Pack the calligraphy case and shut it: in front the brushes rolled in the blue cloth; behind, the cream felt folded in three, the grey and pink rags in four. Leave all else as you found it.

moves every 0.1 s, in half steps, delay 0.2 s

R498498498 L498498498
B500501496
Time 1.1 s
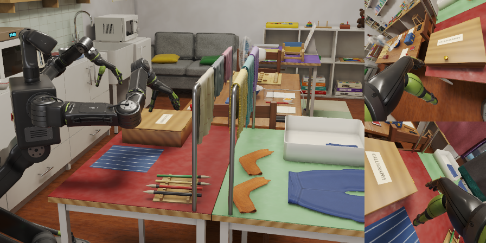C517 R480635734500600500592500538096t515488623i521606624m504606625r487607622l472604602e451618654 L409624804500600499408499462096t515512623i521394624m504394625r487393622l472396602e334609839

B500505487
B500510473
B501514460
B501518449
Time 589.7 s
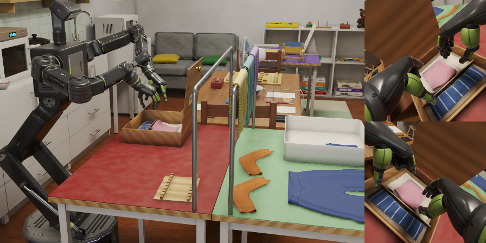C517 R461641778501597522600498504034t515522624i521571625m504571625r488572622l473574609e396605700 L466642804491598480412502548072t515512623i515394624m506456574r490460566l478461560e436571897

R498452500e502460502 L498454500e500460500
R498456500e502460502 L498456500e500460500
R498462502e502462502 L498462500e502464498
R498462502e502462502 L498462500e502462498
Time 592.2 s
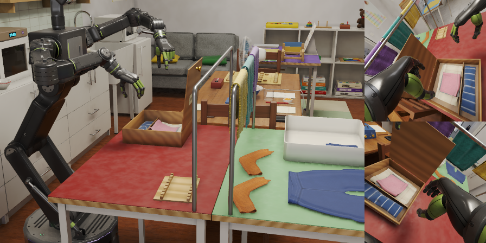C517 R443623746510598517599491490050t515514624i521579625m504579625r488580622l473582609e366584682 L479600803500600492462507592045t515494625i515413626m506456573r490460565l479461559e435550896

R463494455496508499500 L527466496505532493500t500497499i500502499l500500501
R462494457498508498500 L529466495504534490500t500497500i500503500
R460494459498506498500 L533468495504534490500t500500501i500501500e516502454
R460494459496506497500 L533470495504532490500t500496500i500505500m500500499r500500499l500500499
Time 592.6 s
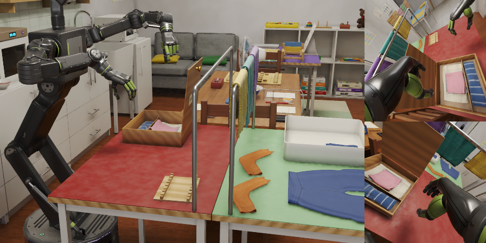C517 R435623736513598514598489485050t515514624i521579625m504579625r488580622l473582609e351582678 L485592801504600495486505599038t515489624i515416625m506456574r490460566l479461560e439553890

R458494461496506497500 L535470496506532491500m500501500l501500500
R459494463498508498500 L535474496505532493500i500505500m500500501
R465496468498506498500 L531478495503530492500t500496500i500503500m500500501
R470496475498504498500 L527482498503524492500t500495500i500506500m500500499l500500499
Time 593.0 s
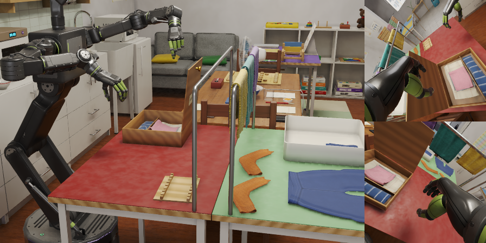C517 R427622727516598512597487480050t515514624i521579625m504579625r488580622l473582609e336578678 L494587800509600497511502599032t515486624i515422625m506457575r490460566l479461560e442553877

R477496482498504500500 L520486499503516494500t500498500i500501500m500500499l499500500
R484496489 L514490500501512496500t500495500i500506500
R490496496 Lt500501500i500498500r500500501l500500501
Li500498500m500500501l501500500
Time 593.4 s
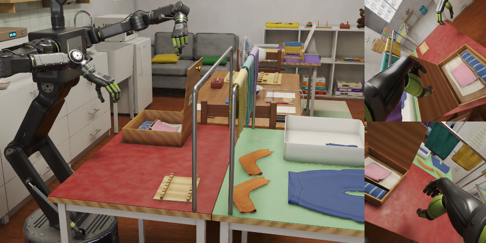C517 R423622723516598510597486479050t515514624i521579625m504579625r488580622l473582609e327575679 L498584799512599497522500597026t515482624i515425625m506457574r490460565l478461559e443553867

hold
hold
hold
hold
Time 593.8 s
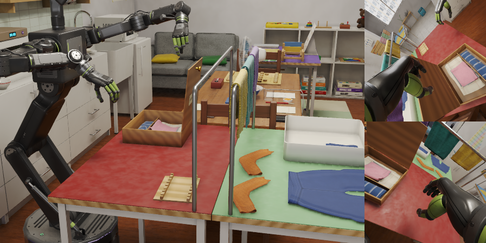C517 R422621723516598510597486479050t515514624i521579625m504579625r488580622l473582609e327575679 L498584799512599497523500597028t515483624i515423625m506457575r490460566l479461560e443553866

L497498504
R499498504 L499496506
hold
L497498504
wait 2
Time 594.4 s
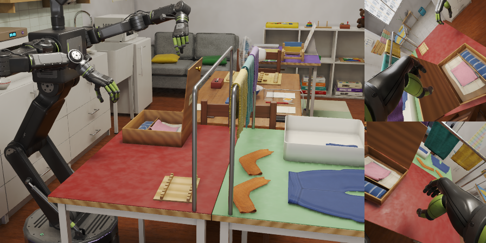C517 R422621723516598510597486479050t515514624i521579625m504579625r488580622l473582609e327575679 L498584800513599497523500597028t515483624i515423625m506457575r490460566l479461560e443553867

B503498500
B513492499
B526484499
B536478498
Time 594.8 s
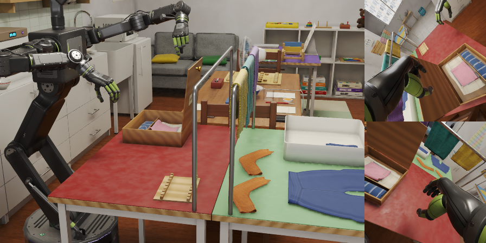C517 R424621721517598510597486479050t515514624i521579625m504579625r488580622l473582609e329575677 L500583798513599496523501597028t515483624i515423625m506457575r490460566l479461560e445553864

B541475498
B542475498
B536479498
L490492511500500500500 B524486499
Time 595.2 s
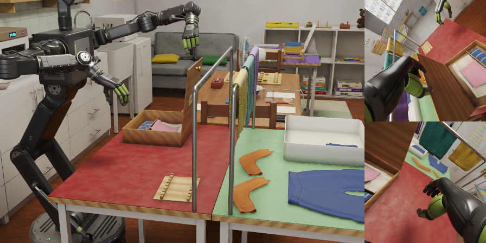C517 R440622705516598511597487478050t515514624i521579625m504579625r488580622l473582609e343575664 L517585780512599497523500597028t515483624i515423625m506457575r490460566l479461560e459553850

B511493500
L485490516
hold
hold
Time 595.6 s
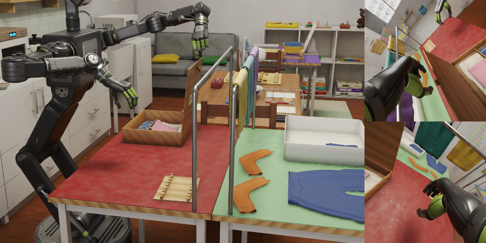C517 R443621702516598510597486478050t515514624i521579625m504579625r488580622l473582609e347575659 L520584778512599497523500597028t515483624i515423625m506457575r490460566l479461560e465553847

hold
hold
hold
hold
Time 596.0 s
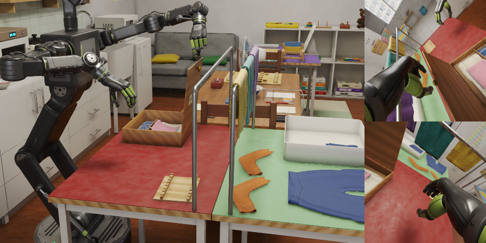C517 R443622702516598510597486478050t515514624i521579625m504579625r488580622l473582609e348575659 L520585777512599497523500597028t515483624i515423625m506457575r490460566l479461560e465553844

hold
hold
L499502504
L504510503500500502500
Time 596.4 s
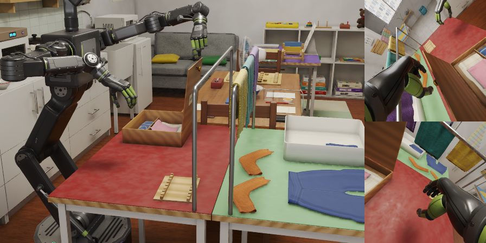C517 R443621702516598510597486478050t515514624i521579625m504579625r488580622l473582609e347575659 L519584778512599497523500597028t515483624i515423625m506457575r490460566l479461560e465553845

L506516503501500504500
L505518505
L503520505502500502500
L501520506499500504500
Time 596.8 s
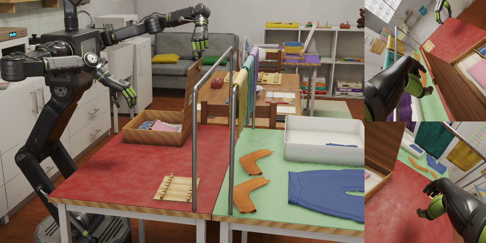C517 R443622702516598510597486478050t515514624i521579625m504579625r488580622l473582609e347575659 L521588778510599498523500597028t515483624i515423625m506457575r490460566l479461560e465555843

L499522504
L499524504500500502500
L497524504
L498522502
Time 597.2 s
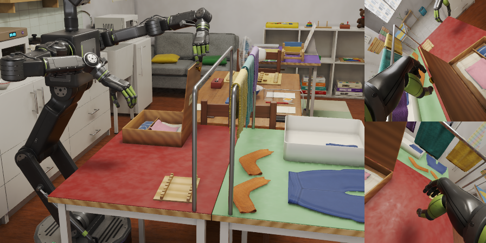C517 R443621702516598510597486478050t515514624i521579625m504579625r488580622l473582609e347575659 L521594778508600498523500597028t515483624i515423625m506457575r490460566l479461560e466558843

L497520504502500500500
L497516504
L497512504500500502500
L497508504
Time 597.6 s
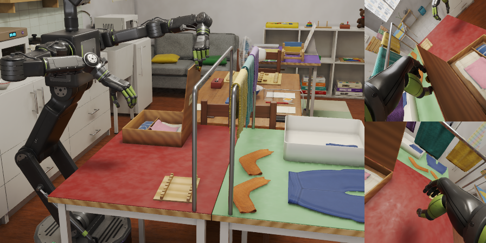C517 R443621702516598510597486478050t515514624i521579625m504579625r488580622l473582609e347575659 L521598778507600499524500597028t515483624i515423625m506457575r490460566l479461560e466561844

hold
hold
hold
L498500502500498498500t500497500i500503500
L498500500t501490499i501510499m500500497r500499498l500500498
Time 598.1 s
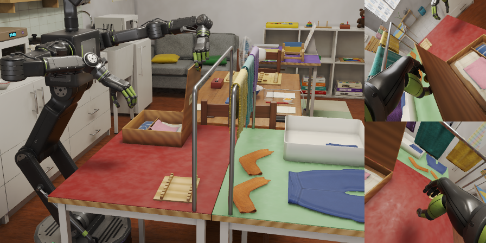C517 R443621702516598510597486478050t515514624i521579625m504579625r488580622l473582609e347575659 L521599778507600498524500597028t515483624i515423625m506457575r490460566l479461560e467561844

L500500500t501481497i502518497r500500497l500500497
Lt502472492i503526492m500500497r500500497
Lt499501501i499500501m500500502r500500502l500500502
Lt500501501i500501501m500500502r500500502l500500502
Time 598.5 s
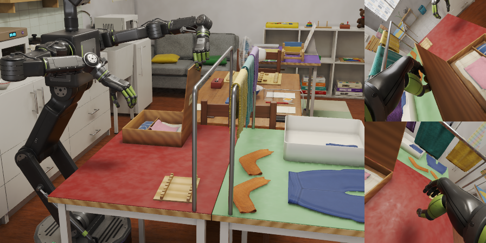C517 R443621702516598510597486478050t515514624i521579625m504579625r488580622l473582609e347575659 L521599778507600499523500597008t516470622i517436624m506457572r490460564l479461557e467562844

Lt501490498i501512497m500500499r500499499l500499500
Lt502478492i503523491m500500497r500500497l501500497
Lt502478492i503522491m500500497l501500497
Lt502479493i503521493m500500497r500500497l501499498
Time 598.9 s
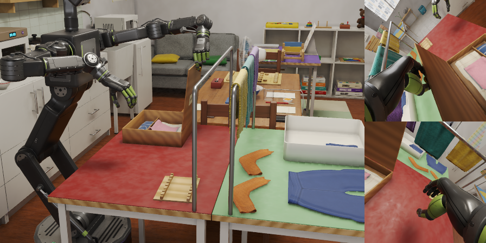C517 R443621702516598510597486478050t515514624i521579625m504579625r488580622l473582609e347575659 L521599778507600499523500597008t515470623i516437624m506457571r490459564l479460557e467562844

Lt502488497i502513497m500500497l500500498
L497498504t501491498i501509498m500500497r500500497l500500498
Lt502491498m500500497r500500497l500500498
Lm500500497l500499498
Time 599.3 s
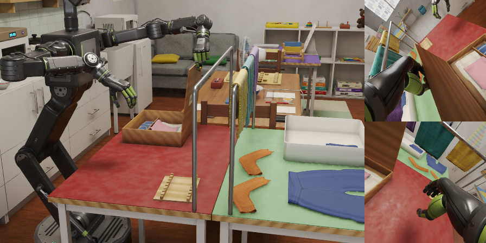C517 R443621702516598510597486478050t515514624i521579625m504579625r488580622l473582609e347575659 L521599778507600499523500597008t514470624i515437625m506457567r491460560l479460554e467561844

Lm500500497r499499497l500499498
hold
Lt502486496i503514496m500499498l500499499
L491498507t502483495i503516494r500499499l500499499
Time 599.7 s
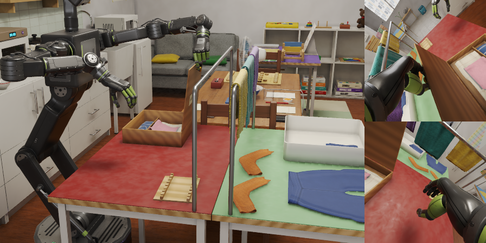C517 R443621702516598510597486478050t515514624i521579625m504579625r488580622l473582609e347575659 L521599778507600499523500597008t515470624i515437625m507457564r490459557l479459552e467561844

L482496509500500502500t502481494i503519493m500499499
L476496510t503478492i503521491r500498499
L470494511t504476491i504523490m500499500
L464494512t501480492i504521491
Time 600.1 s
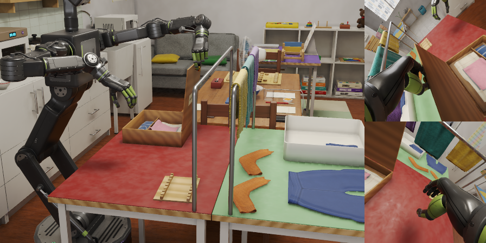C517 R443621702516598510597486478050t515514624i521579625m504579625r488580622l473582609e347575659 L518599779506600499523500597003t517466623i516440624m507456563r490458556l478458551e466561848

L457496513t500479492i502522491
L455498515t498480492
L455500515
L453502515500502500500t501481492i504522491
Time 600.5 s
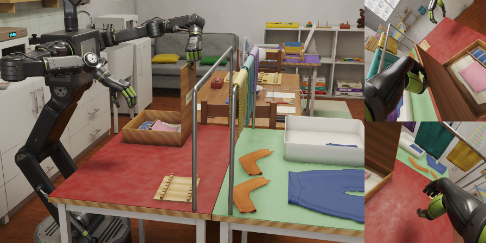C517 R443621702516598510597486478050t515514624i521579625m504579625r488580622l473582609e347575659 L508598781506600499522500597000t517462622i516443623m507455563r490457556l478458551e465561858

L453504517
L453506517t501483493i504519492
L453510517t500486495i502516493
L455512515500500502500t498490496i499513494
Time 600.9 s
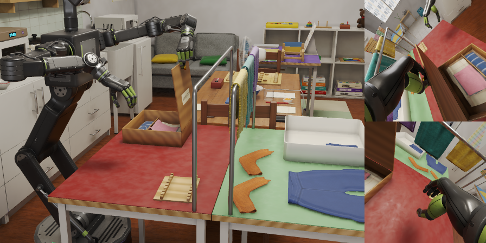C517 R443621702516598510597486478050t515514624i521579625m504579625r488580622l473582609e348575659 L498599783506600499523500597000t521461622i523443624m507455563r490457556l478458551e463561867

L455514517t496492497i496510496
L455518515t499497499i501506498
L457520515i501507498
L457522515502500502500
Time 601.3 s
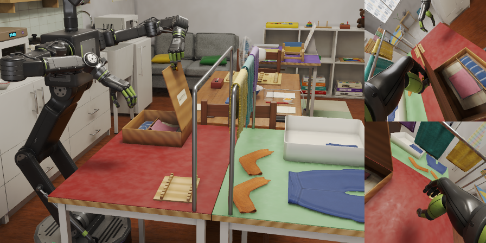C517 R443621702516598510597486478050t515514624i521579625m504579625r488580622l473582609e348575659 L489601785505600498523500597000t517461622i516443624m507455563r490457556l478458551e460563874

L459524516t499496499
L461524514t499495498i501509497
L463524514t500493498i502510497
L469524513i502510496
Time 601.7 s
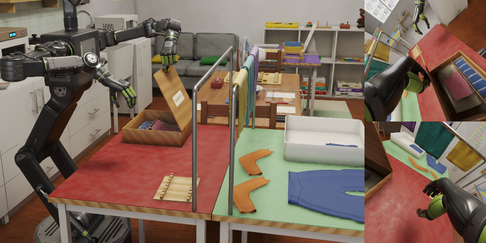C517 R443621702516598510597486478050t515514624i521579625m504579625r488580622l473582609e348575659 L480605787504600499523500597000t517461622i516442624m507455563r490457556l478458551e458564880

L476522510t499493498i502511496
L482518509t499494498i501510496
L489514508
L495510505502498502500
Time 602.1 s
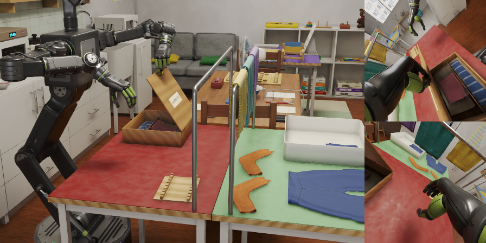C517 R443621702516598510597486478050t515514624i521579625m504579625r488580622l473582609e348575659 L473608789504600499523500597000t517461622i516442624m507455563r490457556l478458551e456566883

hold
hold
hold
L499506506
L491508507500500502500
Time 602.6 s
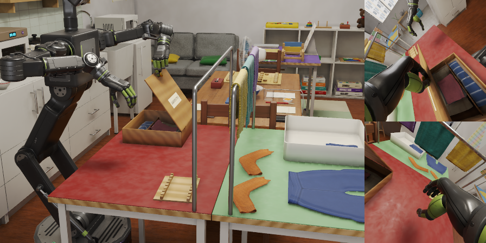C517 R443621702516598510597486478050t515514624i521579625m504579625r488580622l473582609e348575659 L472609789503600499523500597000t517461622i516442624m507455563r490457556l478458551e456566883

L485512508
L478518509500500502500
L474522510
L472528512
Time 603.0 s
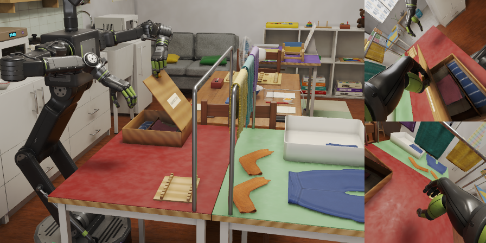C517 R443621702516598510597486478050t515514624i521579625m504579625r488580622l473582609e348575659 L468612790502600499523501597000t517461622i516443624m507455563r490457556l478458551e455567885

L470532511
L468534511502500502500
L470538511
L472538512
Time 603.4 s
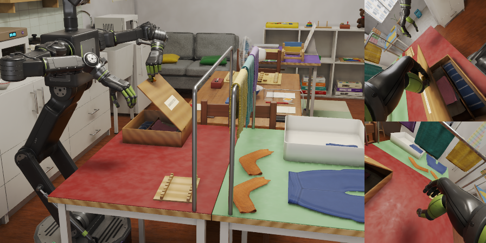C517 R443621702516598510597486478050t515514624i521579625m504579625r488580622l473582609e348575659 L461618792502600499523500597000t517461622i516443624m507455563r490457556l478458551e454570888

L472540512
L474542510
L476544510
L478544509
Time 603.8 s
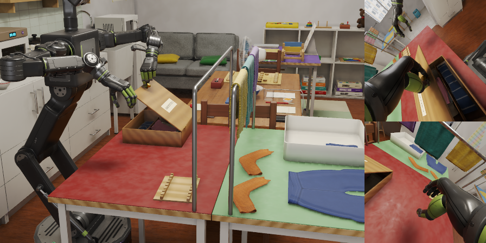C517 R443621702516598510597486478050t515514624i521579625m504579625r488580622l473582609e348575659 L455625793501600499523500597000t517461622i516442624m507455563r490457556l478458551e452573890

L481544507
L483546507501500504500
L485546508
L485546506
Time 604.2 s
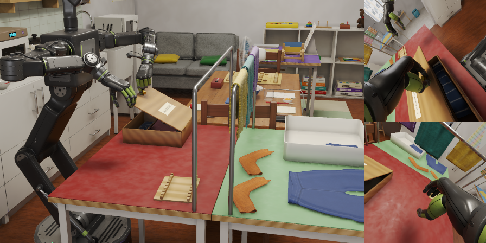C517 R443621702516598510597486478050t515514624i521579625m504579625r488580622l473582609e348575659 L449635795500600500523500597000t517461622i516443624m507455563r490457556l478458551e451577892

L487546506
L489544504
L491542505
L493538503
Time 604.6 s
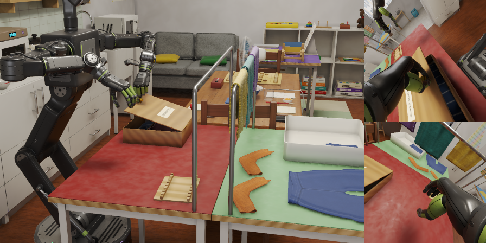C517 R443621702516598510597486478050t515514624i521579625m504579625r488580622l473582609e348575659 L445646796499600500523500597000t518461622i516443623m507455563r490457556l478458551e451582892

L495534503
L498530502
L498524502t499492497i502511497
L500520502500498502500
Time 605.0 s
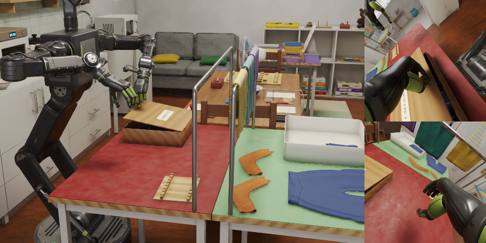C517 R443621702516598510597486478050t515514624i521579625m504579625r488580622l473582609e348575659 L443652796499600500523500597000t518461622i516444623m507455563r490457556l478458551e450586892

L502514502
L502506502500500500500t498493498i501508497
Lt498496499i500505498
Lt498498500i500503499
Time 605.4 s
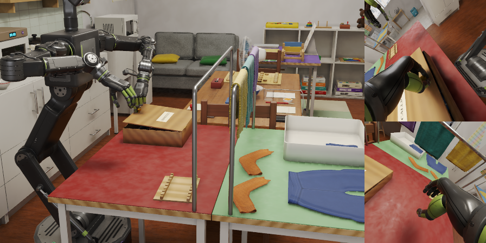C517 R443621702516598510597486478050t515514624i521579625m504579625r488580622l473582609e348575659 L442655796498600500523500597000t518461623i517445624m507455563r490457556l478458551e450588892

L504498501t498500500i500501500
Lt498502500i500500501m500501501r500500501l500500501
L504502501t498502500i500499500m500501503r500501502l501501502
L504506501t498502500m500501504r500501503l501501503
L502508500t498502501i499499500m500501504r500501504l501501503
L502506500t499500500i499501500m500500503r500501503
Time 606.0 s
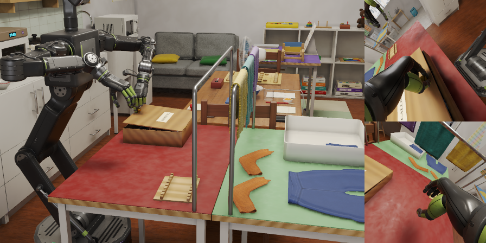C517 R443621702516598510597486478050t515514624i521579625m504579625r488580622l473582609e348575659 L442656796498600500523500597000t517464623i517443624m507456565r490458558l479459553e450588891

L502506500t499495499i500505499m500500501r500500501
L504508501m500499498r500499498l500500498
L504508501t500497499i501504499
L504506501t499499500i500502500
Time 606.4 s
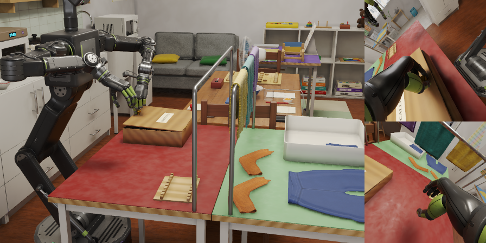C517 R443621702516598510597486478050t515514624i521579625m504579625r488580622l473582609e348575659 L442658796498600500523500597000t516464623i516443625m507456567r490458559l479459554e450589891

L504508501t500501500i500501500
L504508499i499500500m500501502r500501501l500500501
L506508499t500501500m500501503r500501502l500500502
L506506501t499501500i500499500m500501503r500501503l500501503
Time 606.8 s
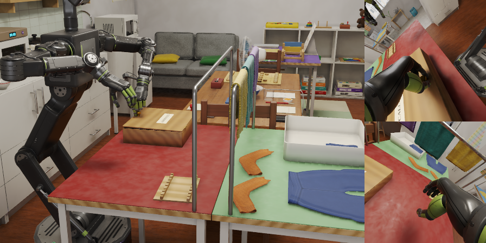C517 R443621702516598510597486478050t515514624i521579625m504579625r488580622l473582609e348575659 L442660796498600500523500597001t516465624i516442625m507456566r490458559l478460553e450590891

L504506501m500500503r500501503
L504508501i500499500l501501502
L500498502m500500502r500500502l501500502
L502498502t500498500i499500500r500500501l501500501
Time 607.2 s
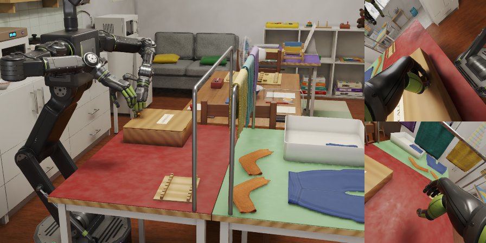C517 R443621702516598510597486478050t515514624i521579625m504579625r488580622l473582609e348575659 L442661796498600500523501597002t516467624i516443625m507456570r490459562l479461556e450591891

Lm500500499r500500499l500499500
Lt500498500l500500499
hold
Li500502499l500500499
hold
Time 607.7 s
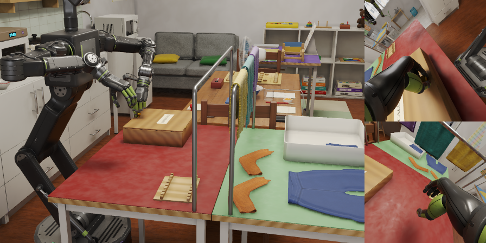C517 R443621702516598510597486478050t515514624i521579625m504579625r488580622l473582609e348575659 L442661796498600500523500597002t516466624i516442625m507456570r490459562l478460556e450591891

L504498501t500499500i500501500
Lt500501500i500499500
Lt500503500i500497500l500500501
Lt500505500i500495500
Lt499514500i499486500m500500502r500500502
Lt500515500i499481500l500500502
Lr500500502
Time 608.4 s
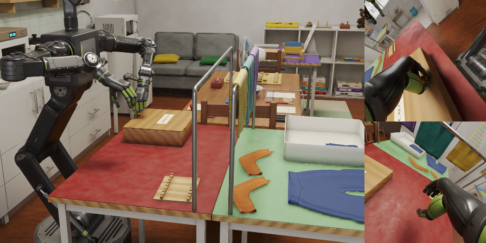C517 R443621702516598510597486478050t515514624i521579625m504579625r488580622l473582609e348575659 L443661796498600500523500597011t516472624i516436625m507456570r490459562l478460557e450591891

Lt500505500m499500503r500500502
Li500500501l501500501
Lr500500502
Li500503500
